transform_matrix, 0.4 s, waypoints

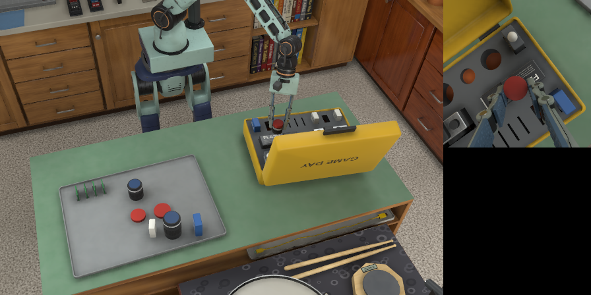R 571 250 1040, 29 -16 -94, -49 -87 0, 36. Base. Camera 1693 -384 2294, -63 24 -74, 33 94 2
matrix: 0.824 -0.488 0.289 0.571 -0.459 -0.873 -0.164 0.250 0.332 0.002 -0.943 1.040; gripper: 0.036
base: 0.000 0.000 0.000

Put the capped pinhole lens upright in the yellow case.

matrix: 0.855 -0.418 0.306 0.644 -0.393 -0.908 -0.141 0.304 0.337 0.001 -0.942 1.026; gripper: 0.027
